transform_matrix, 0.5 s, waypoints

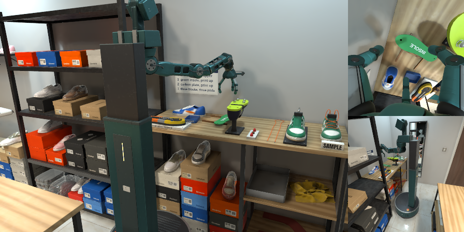R 676 -285 206, 0 0 -100, -100 7 0, 110, tips 0 -63 152, 55 32 153, -55 32 153. Base. Camera -1141 -853 559, 84 47 -27, 48 -87 -3
matrix: -0.069 -0.998 0.001 0.676 -0.998 0.069 -0.003 -0.285 0.003 -0.002 -1.000 0.206; gripper: 0.110; thumb: 0.000 -0.063 0.152; index: 0.055 0.032 0.153; middle: -0.055 0.032 0.153
base: 0.000 0.000 0.000

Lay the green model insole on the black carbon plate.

matrix: -0.069 -0.998 0.000 0.676 -0.998 0.069 -0.002 -0.285 0.002 0.000 -1.000 0.084; gripper: 0.111
